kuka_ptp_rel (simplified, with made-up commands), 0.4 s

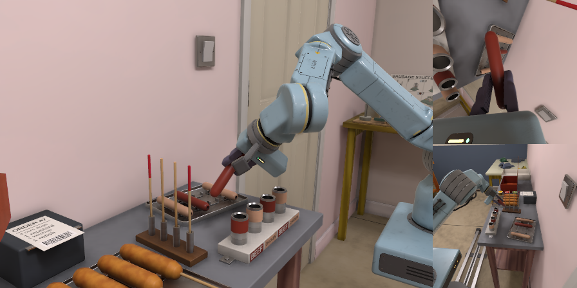R joints -25 48 66 96 122 -109 29, 427 461 162, 76 -7 -65, 59 51 63, 21. Torso joints 430. Base. Camera 36 1100 386, 54 -81 -24, -83 -56 1

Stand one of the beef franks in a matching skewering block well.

PTP_REL {A1 -5.42, A2 3.87, A3 3.91, A4 -2.31, A5 0.19, A6 -11.14, A7 -32.33}
GRIP(15.9)
SET_torso({t1 -1.0})
